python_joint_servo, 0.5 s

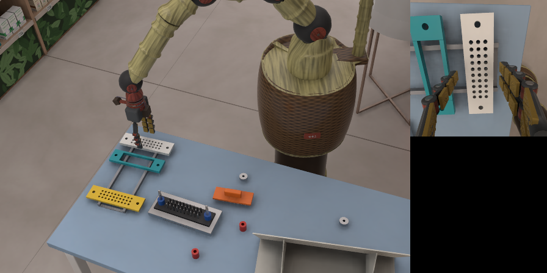R joints 79 37 34 72 0 37 -149, 151 -634 64, 0 0 -100, -94 35 0, 74. Torso joints 409. Base. Camera 1523 -297 1489, -69 -5 -72, 1 100 -8
arm.servo_j([1.383, 0.651, 0.594, 1.255, -0.002, 0.639, -2.596])
arm.gripper.move(0.074)
torso.move(0.409)
base.move(0.000, 0.000, 0.000)

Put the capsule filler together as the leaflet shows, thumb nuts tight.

arm.servo_j([1.386, 0.697, 0.599, 1.229, -0.004, 0.618, -2.605])
arm.gripper.move(0.050)
